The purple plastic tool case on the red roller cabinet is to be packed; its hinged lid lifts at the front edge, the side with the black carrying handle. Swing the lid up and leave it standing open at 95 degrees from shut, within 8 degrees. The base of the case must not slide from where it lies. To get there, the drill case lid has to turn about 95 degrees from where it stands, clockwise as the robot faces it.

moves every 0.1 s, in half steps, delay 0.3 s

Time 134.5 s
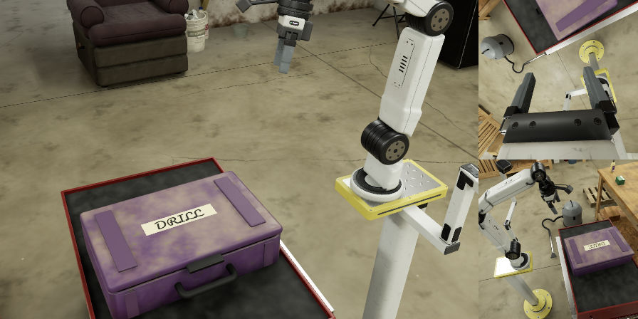C533 R521595483481596480494519598068

hold
R498504499502506499500
R496512495506516500500
R491524490511528501500
R487532485514540504500
R483538480517550507500
R480542475519556513500
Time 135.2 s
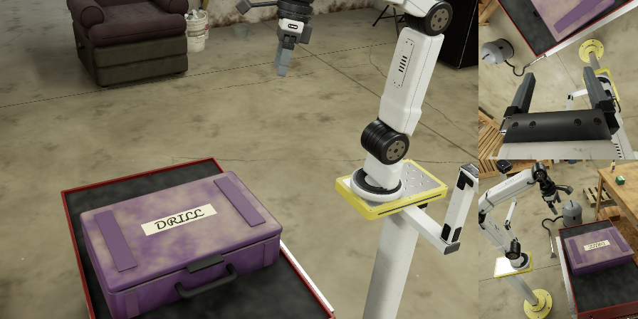C533 R520598482479597486505515599068

R476542470517556520500
R477540465515554527500
R478536461512552532500
R477534459509548537500
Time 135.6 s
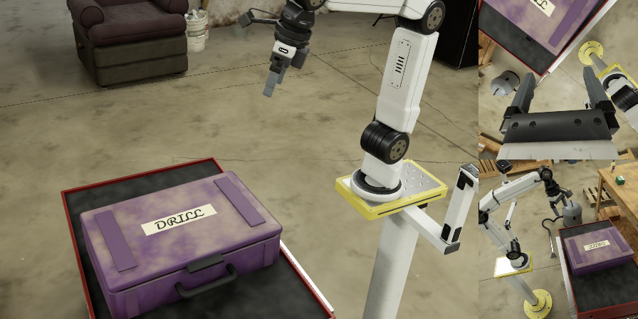C533 R516606477469595508541505591068

R478532455504542541500
R479532452501536544500
R480534448495532545500
R480538443492526549500
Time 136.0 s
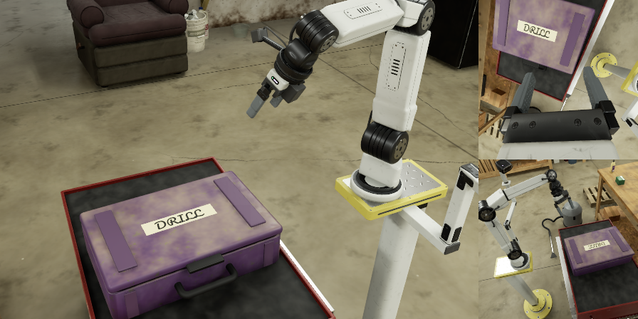C533 R511613469452583529567513573068

R481544439486520550500
R483550436482514550500
R483560436477508547500
R484572436474502544500
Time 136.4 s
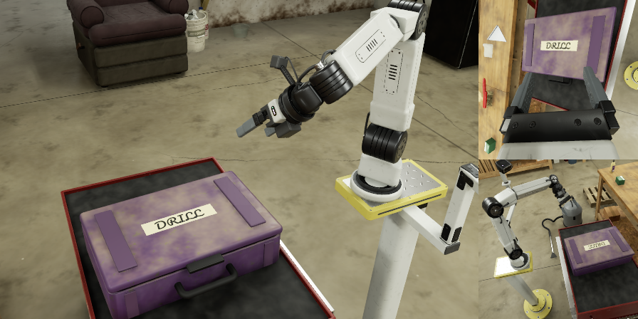C533 R507621457433565536570541558068

R486586440470496539500
R487596443468492533500
R490602453468490525500
R491606463468488518500
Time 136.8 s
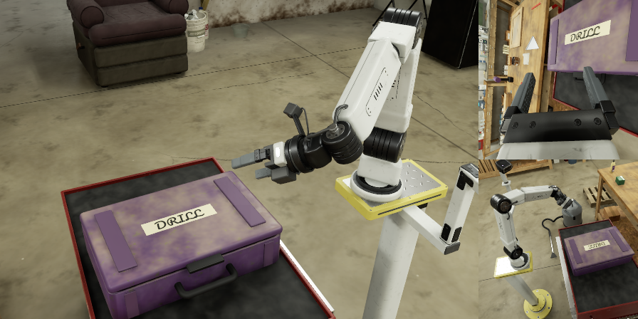C533 R503636444416546528554570547068

R492602473470488511500
R492596481475490506500
R495584489480492502500
R496570495485494498500
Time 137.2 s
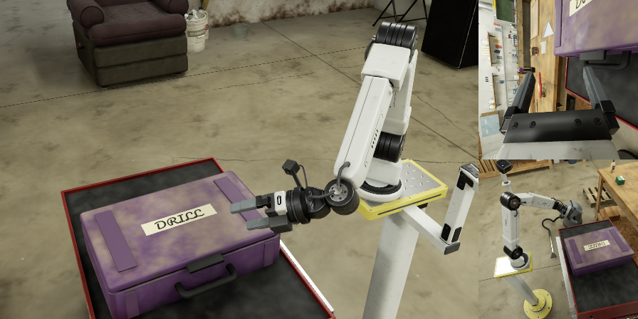C533 R501658435408537512539586534068

R497550497489496497500
R498534499491498499500
R498518501496498499500
hold
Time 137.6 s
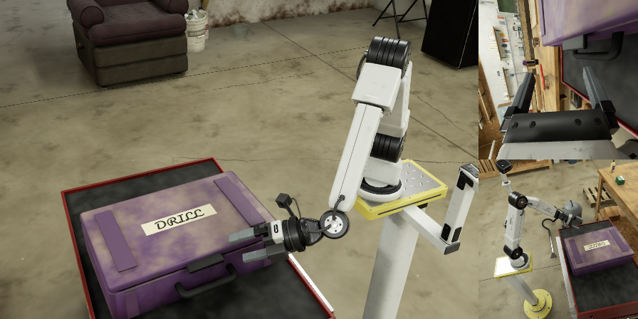C533 R500673434407538503537589525068

hold
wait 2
R491506505
R481512512
R470518518500498500500
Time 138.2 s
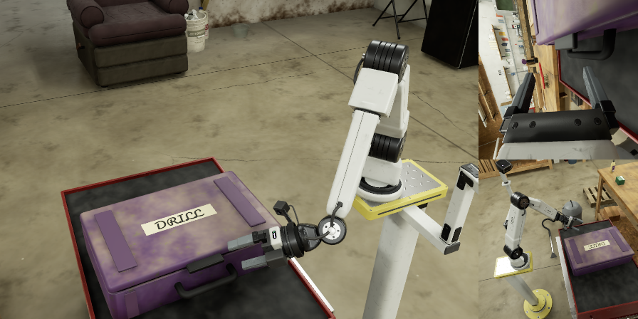C533 R500675434407538502537590524068

R464520517
R462520512
R464516505
R469512501
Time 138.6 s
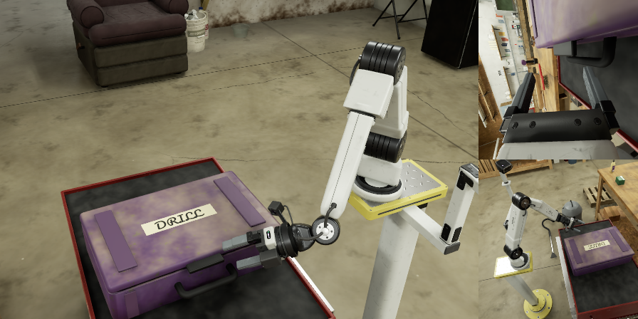C533 R495678436407538501537590524068

R477510501
R485504498
R489498499
R494486502498500501500
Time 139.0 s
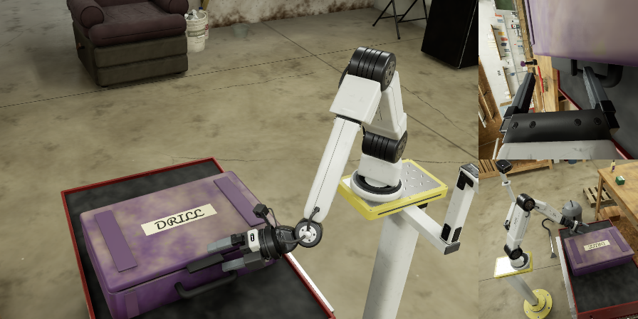C533 R488681438407538501537590524068

R499472502494502500500
R499458504489504499500
R498442507485508498500
R496430514479510494500
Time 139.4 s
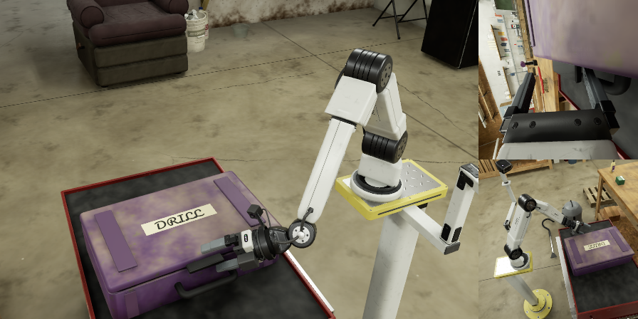C533 R486680438407538501537590523068

R494416521475514493500
R488406529472516490500
R484402536471516488500
R480402544471516486500
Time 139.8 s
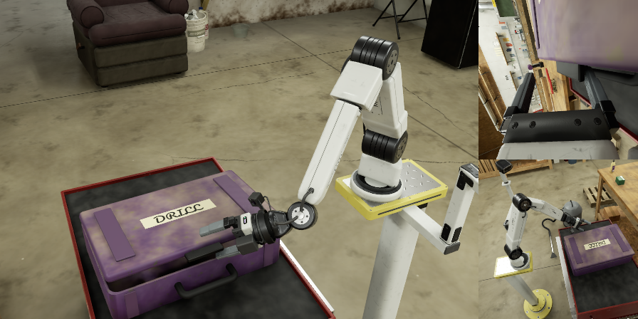C533 R486667440409541501540591509068

R475406549470516484500
R471414557471516482500
R468418560473516481500
R466426565475514479500
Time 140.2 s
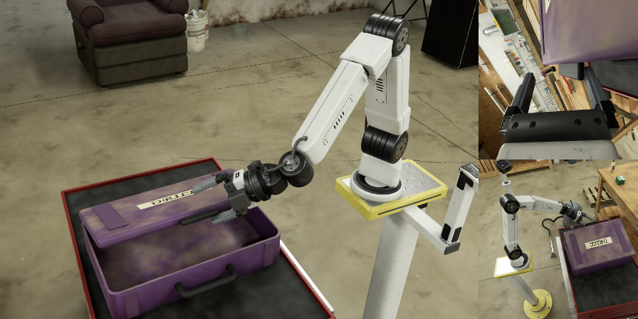C533 R482648448413549502548586485068

R464434567475514479500
R462442572476512476500
R460450575478510475500
R457456578477510474500
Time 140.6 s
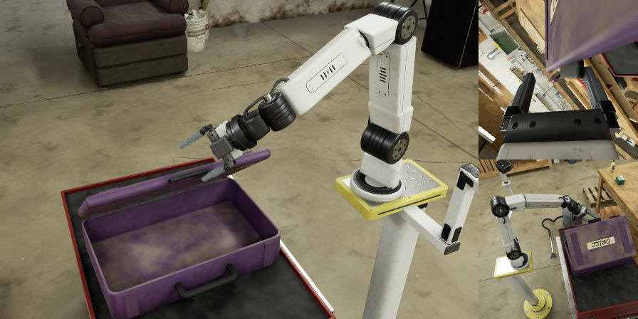C533 R476631461421562500557573463068

R456464581477508472500
R454470583475506472500
R454478583477504472500
R454486583477504472500
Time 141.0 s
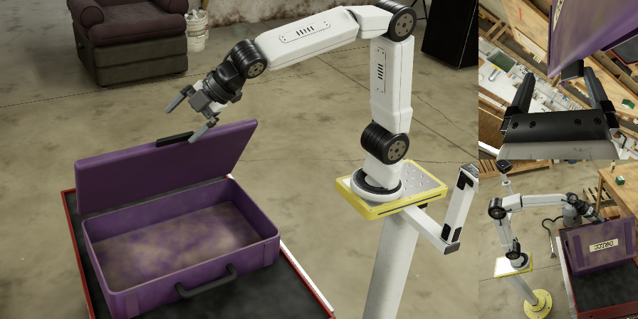C533 R468621477434575494565554447068

R454492581477502472500
R458498576477500474500
R462504568480500475500
R467508556483500480500
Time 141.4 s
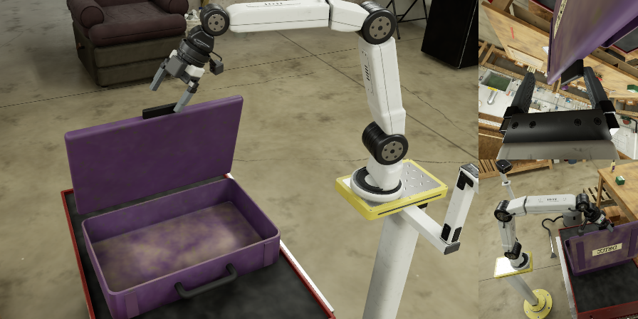C533 R459616495450585482572529437068

R474508544486498483500
R482506531490498488500
R487506521494500494500
hold
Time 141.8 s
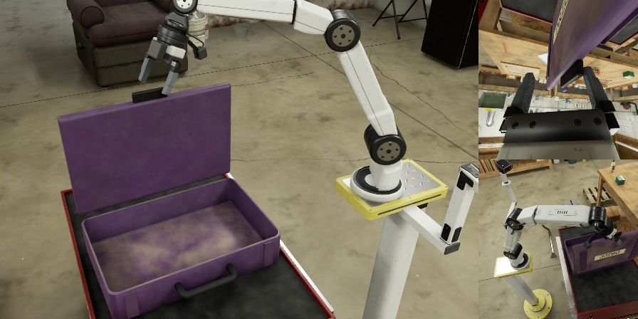C533 R452617509465588469575507435068

R499502502
hold
hold
R504492501
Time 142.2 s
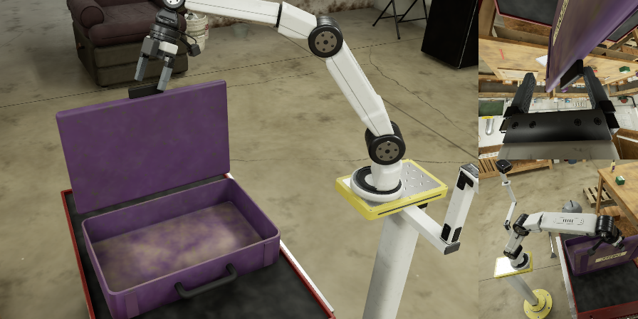C533 R450618512469588465576501435068

R509482501502500499500
R518468505504502499500
R529460506508504500500
R543452504513504500500
R551452501517506501500
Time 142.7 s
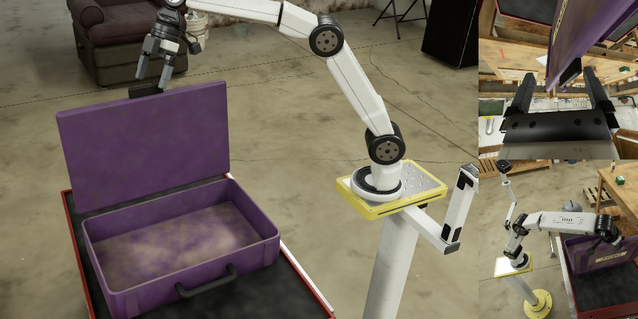C533 R451615513469589466576502435068

R559456501518506503500
R563462500515506502500
R560470496511504501500
R550478493508502500500
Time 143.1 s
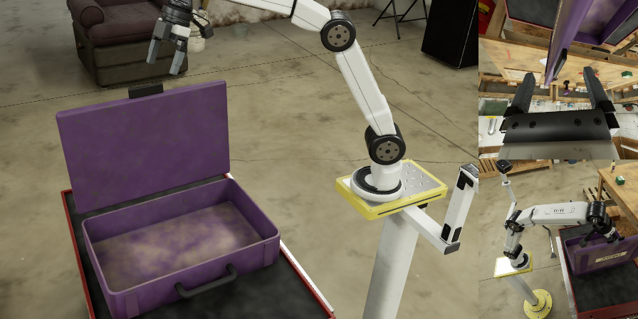C533 R460606513467591476573508432068

R538486495
R526492496
R514496498
hold
